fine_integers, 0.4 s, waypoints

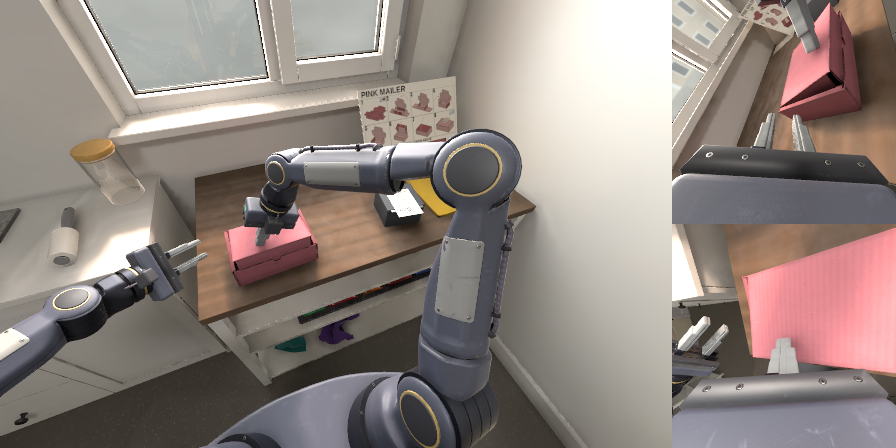R 483 30 873, 8 43 -90, 4 -90 -42, 0. L 498 175 872, 65 -69 -33, -60 -19 -78, 24. Base. Head -18 47. Camera 48 -24 1357, 65 -21 -73, -31 -95 0
48252,2957,87307,-26986,-335,-1272,0,49829,17548,87183,-15642,19382,-17690,2401,0,0,0,-3139,8187

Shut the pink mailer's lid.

47988,2971,85588,-26989,-332,-1279,10,50801,17681,87720,-20045,17863,-16874,2401,13,-4,-2,-3112,8192
